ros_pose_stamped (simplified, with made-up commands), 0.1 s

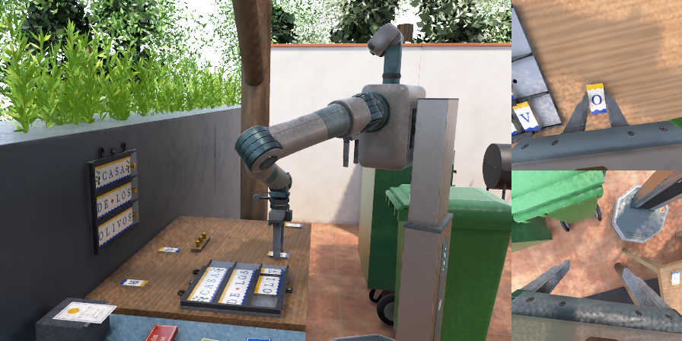R 345 -415 1036, 0 0 -100, 0 100 0, 128. L 308 350 815, 0 0 -100, 32 -95 0, 37. Base. Camera -401 1556 1367, 55 -82 -18, -83 -56 1
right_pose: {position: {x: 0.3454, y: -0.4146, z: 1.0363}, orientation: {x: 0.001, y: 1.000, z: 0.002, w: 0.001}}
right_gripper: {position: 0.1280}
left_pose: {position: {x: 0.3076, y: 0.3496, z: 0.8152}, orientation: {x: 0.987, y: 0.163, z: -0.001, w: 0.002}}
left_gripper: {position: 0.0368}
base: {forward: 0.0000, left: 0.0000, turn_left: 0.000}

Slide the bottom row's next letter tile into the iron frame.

right_pose: {position: {x: 0.3453, y: -0.4147, z: 1.0363}, orientation: {x: 0.001, y: 1.000, z: 0.002, w: 0.001}}
left_pose: {position: {x: 0.3075, y: 0.3499, z: 0.8190}, orientation: {x: 0.987, y: 0.163, z: -0.001, w: 0.002}}
left_gripper: {position: 0.0003}
base: {forward: -0.0001, left: 0.0000, turn_left: 0.000}
